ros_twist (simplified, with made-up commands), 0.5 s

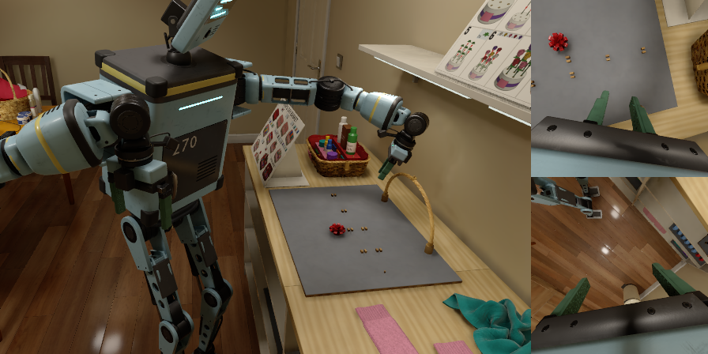R 297 -364 1140, 0 0 -100, 99 17 0, 110. L 507 485 982, -36 -13 -92, -33 94 0, 37. Base. Camera 896 -789 1576, -51 74 -44, 81 58 3

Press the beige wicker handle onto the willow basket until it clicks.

right_twist: {linear: {x: 0.000, y: 0.000, z: 0.000}, angular: {x: 0.00, y: 0.00, z: 0.00}}
right_gripper: {position: 0.110}
left_twist: {linear: {x: 0.063, y: -0.009, z: 0.098}, angular: {x: -0.06, y: 0.07, z: 1.34}}
left_gripper: {position: 0.037}
cmd_vel: {linear: {x: 0.000, y: 0.000}, angular: {z: 0.000}}
